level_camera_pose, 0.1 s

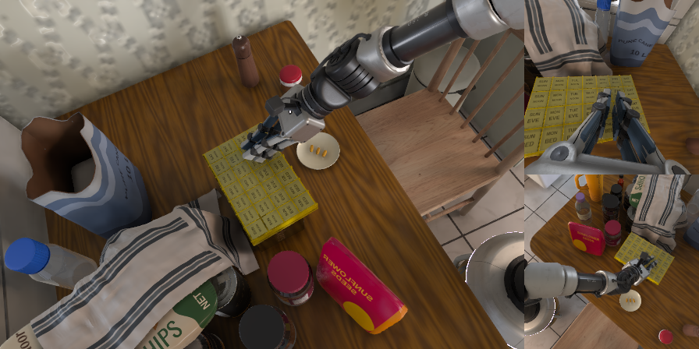R -106 653 374, -73 67 -14, -19 0 98, 11. Camera 858, -13 89 43, 99 14 0
R473663344427567486481500598011

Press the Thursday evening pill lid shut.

R478654344427567486481500598051
